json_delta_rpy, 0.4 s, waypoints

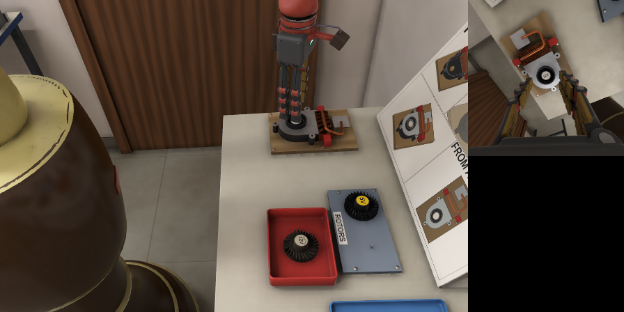R 604 53 89, 1 0 -100, -65 -76 -1, 57. Camera 348 -575 625, 12 69 -71, 96 -25 -8

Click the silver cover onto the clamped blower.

{"arm": {"position": {"x": -10.8, "y": -0.3, "z": 44.2}, "rotation": {"roll": 0.8, "pitch": -14.4, "yaw": -0.1}, "grip": 0.78}}
